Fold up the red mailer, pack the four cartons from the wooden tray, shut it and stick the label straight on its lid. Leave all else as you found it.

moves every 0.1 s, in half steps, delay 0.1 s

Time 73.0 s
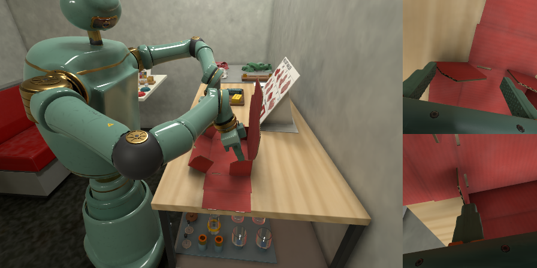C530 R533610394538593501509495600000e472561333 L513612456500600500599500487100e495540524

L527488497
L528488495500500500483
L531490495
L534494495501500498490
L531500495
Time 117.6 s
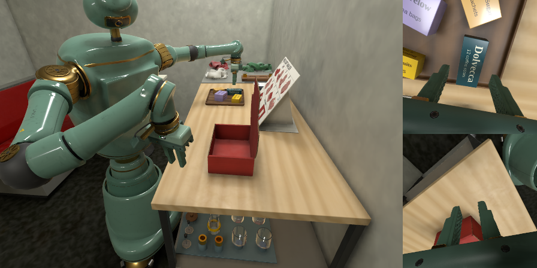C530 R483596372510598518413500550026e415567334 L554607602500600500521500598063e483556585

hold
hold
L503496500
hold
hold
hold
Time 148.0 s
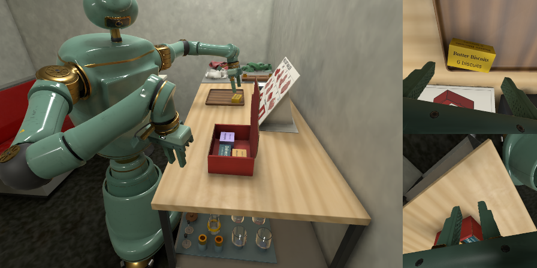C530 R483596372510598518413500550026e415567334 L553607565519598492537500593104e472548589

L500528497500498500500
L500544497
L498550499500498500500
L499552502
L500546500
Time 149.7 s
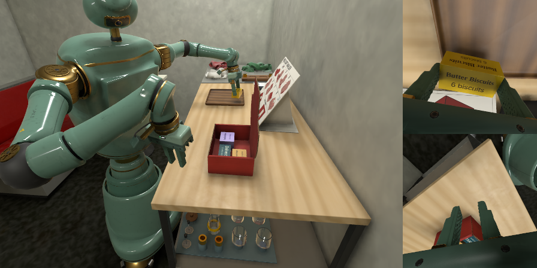C530 R483596372510598518413500550026e415567334 L554607565520598492536500593083e473548589

L492426445500496500500
L486454410502496501500
L482478381502494501500e542500486
L479490367500494500500e553504480
L477492365497494500500
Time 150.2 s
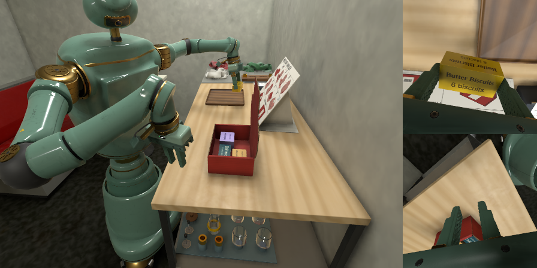C530 R483596372510598518413500550026e415567334 L550596540520598494531499595083e480547586

L476494367497494500500
L476498367497494500500
L476498367500494500500
L476500367500494500500
L476500367497494500500
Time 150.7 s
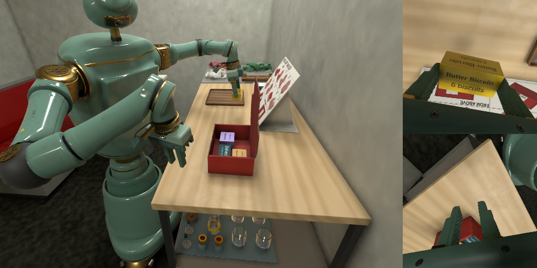C530 R483596372510598518413500550026e415567335 L545595508520598496526499597083e497547577

L477502368497494500500e584496404
L480504368498492499500e580490394
L481504367498492499500
L483506368498494499500
L483506368497494500500
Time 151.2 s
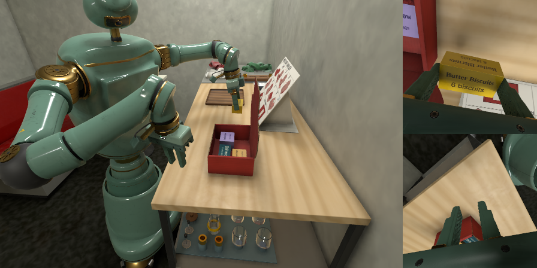C530 R483596372510598518413500550026e415567334 L540597469521598497519499598083e523546543

L486506368497494500500
L490506369498494499500
L501510381498496499500
L509518402498498499500
L510538443
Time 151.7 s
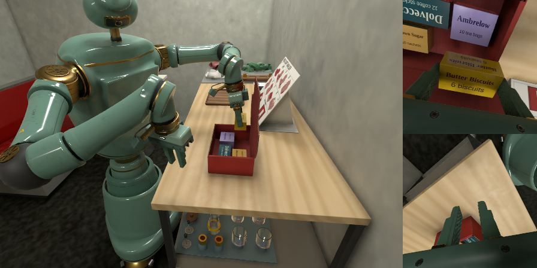C530 R483596372510598518413500550026e415567334 L539600437520598498515499599083e529546511

L506558478
L503570500
L502570504
L500558503
L499546502
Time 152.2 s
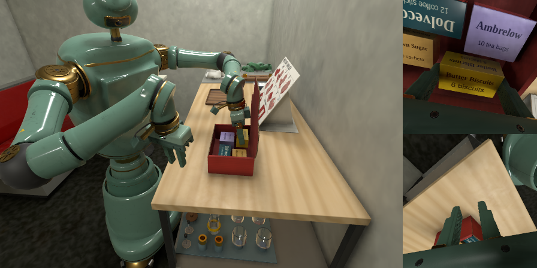C530 R483596372510598518413500550026e415567334 L540616434521598498514499599083e529557508

L499536502
L499530502500500500514
L499516502500500500509
hold
hold
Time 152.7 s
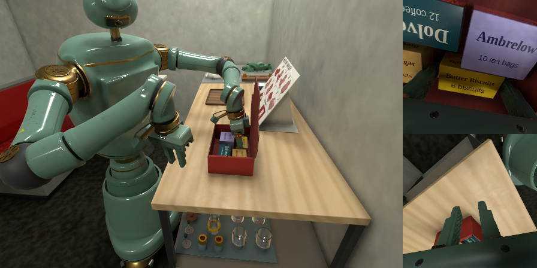C530 R483596372510598518413500550026e415567334 L540623434521598498514499599092e528560508

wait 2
L500472500
L500442500
L500420500
L499412502
L497414503
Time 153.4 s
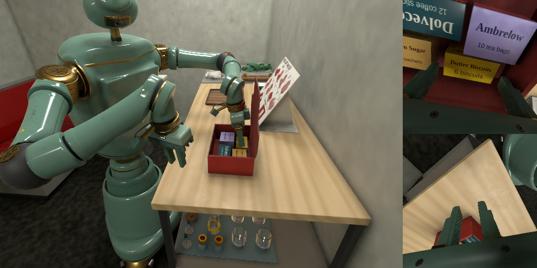C530 R483596372510598518413500550026e415567334 L540610434521598497514500599092e529551508

L496424505500502500489e501460508
L492448509498522499500e501484517
L485472511498544499483e502506531
L480490514497558500500
L476496516496566499486
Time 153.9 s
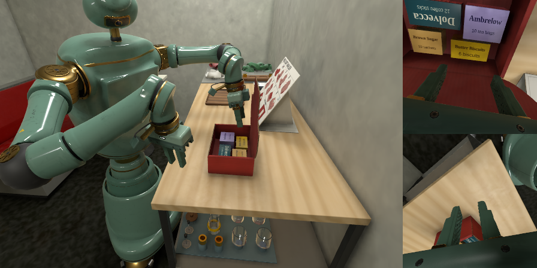C530 R483596372510598518413500550026e415567334 L537596436520598491535501593068e529548515

L473500519497568497500
L472500520497568497487
L470500522496568499500
L470502522496570499486
L470502522497570497500
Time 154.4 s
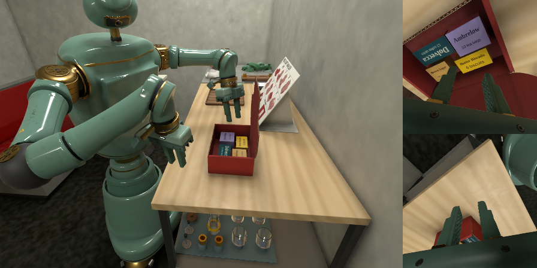C530 R483596372510598518413500550026e415567334 L531596440513597478580502560041e528554524

L470502522497568497486
L470502522498568499500e491526529
L469502523498570499487e492526525
L469500523497568497500e492522522
L470500522496564499500
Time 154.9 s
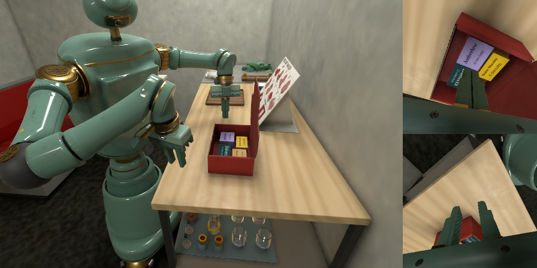C530 R483596372510598518413500550026e415567334 L523597446499596471600501499000e526561533

L482500514498540499500
L495500506500514500500
hold
hold
hold
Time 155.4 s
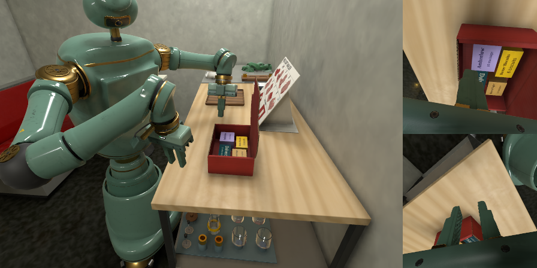C530 R483596372510598518413500550026e415567334 L519597449490595471595500469000e525563536

B501495509
B502486525
L498500499 B504476542
B506469555
B507464563
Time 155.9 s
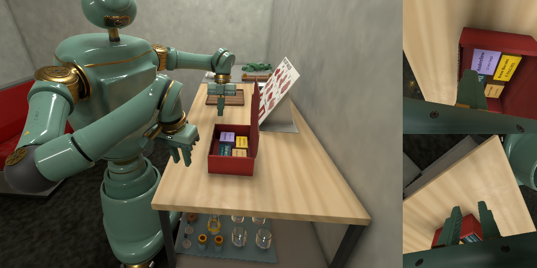C530 R488596372509598518410500544026e423567330 L519597452493595470597500476000e518563539

B507463566
B507465563
B506469554
B504477541
B502487523
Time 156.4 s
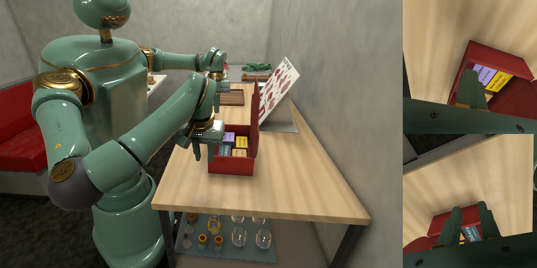C530 R504596376504598520402500521026e453567320 L515597460500595469600500500000e493563545

hold
hold
hold
hold
hold
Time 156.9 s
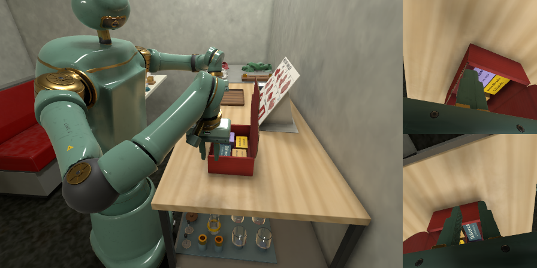C530 R506596377504598520402500519026e454567319 L515597461501595469600500503000e492563546

Re498480493
Re496458486
Re495450485
Re495450488
Re494452489
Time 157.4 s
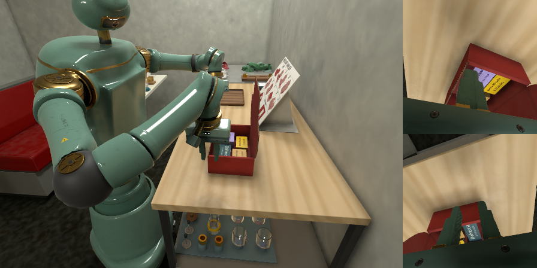C530 R506596377504598520402500519026e454560317 L515597461501595469600500503000e492563545

Re494452492
Re495464496
R498498499
hold
hold
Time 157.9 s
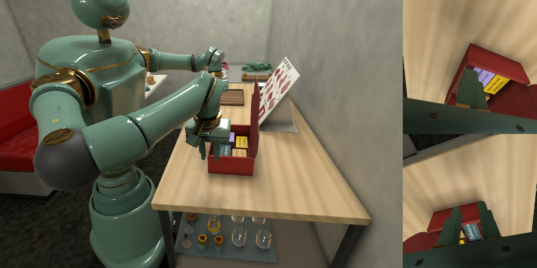C530 R506596377504598520402500519026e452550316 L515597461501595469600500503000e492563545

hold
R522500493517498496495 L515502483500508500500
R549500487535498493485 L531508461500516500500
R572500475550498491500 L541514432500522500500
R586498472560496489489 L540518412498524499500
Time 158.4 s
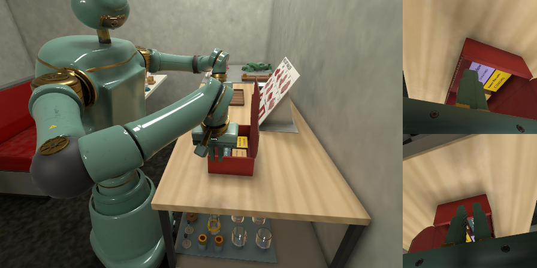C530 R515596375506591541402499517011e450556315 L521598454497595469600501492000e497565537

R592496474566498486500 L520520398496516499500
R592494480563498486500 L497522391493506499500
R596496494547498488500 L487522390490500499500
R598500509530500490500 L486526397490500499500
R584502520518502492500 L488540428
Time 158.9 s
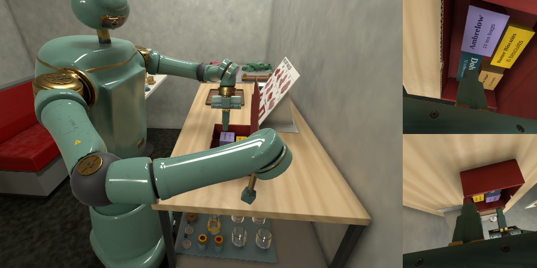C530 R540595371511561578401500514000e462566326 L522605426494593464599501485000e503571513

R559502517510502495500 L492552461e490544470
R530500511 L495552485
R510498506 L498546496
L497536500
L497526500
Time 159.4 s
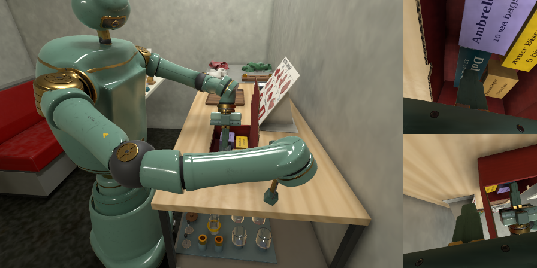C530 R548596374513558581401501515000e469566333 L521617421494593464599500485000e501579509

R499500502501500498500 L499514502
R500500500
hold
hold
L500510500500500500500
hold
